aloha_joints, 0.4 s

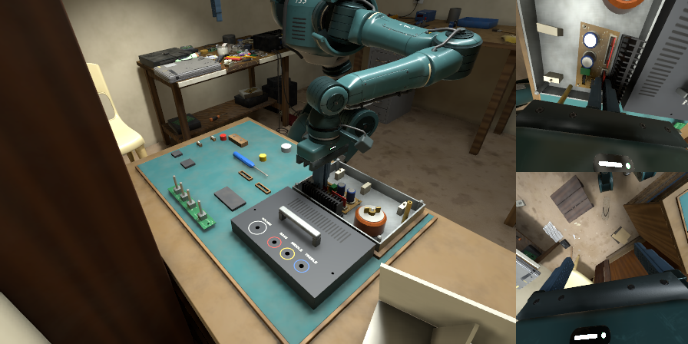R joints 139 52 -109 114 -55 97 -121, 356 -216 307, 0 0 -100, 0 100 0, 110. L joints 103 110 -109 105 -96 85 110, 260 566 50, 0 0 -100, 91 41 0, 5. Torso joints 359. Base. Camera 501 1058 477, -16 -80 -58, -97 24 -6
[1.804, 1.925, -1.905, 1.839, -1.683, 1.483, 1.923, 0.04, 2.428, 0.902, -1.908, 1.984, -0.962, 1.697, -2.111, 1.00, 0.359, 0.000, 0.000, 0.000]

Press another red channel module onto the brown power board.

[1.803, 1.925, -1.901, 1.835, -1.673, 1.487, 1.918, 0.18, 2.429, 0.901, -1.908, 1.983, -0.961, 1.697, -2.111, 1.00, 0.358, 0.000, 0.000, 0.000]
